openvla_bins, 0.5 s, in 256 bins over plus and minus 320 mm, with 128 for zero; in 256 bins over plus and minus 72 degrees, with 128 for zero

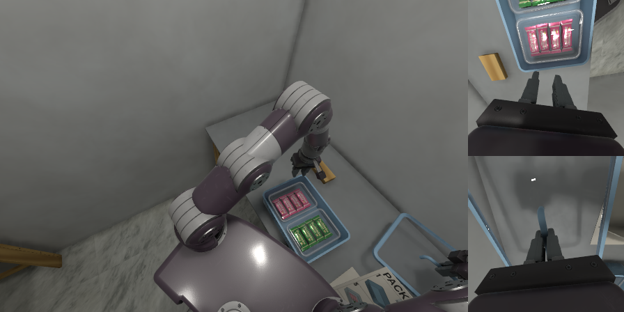R 728 395 671, 2 57 82, -78 52 -35, 11. L 273 70 814, 2 56 83, -99 10 -5, 29. Base. Camera 941, 0 -56 -83

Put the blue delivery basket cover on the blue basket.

99 94 151 128 130 132 0 126 89 111 129 145 153 80 128 128 128
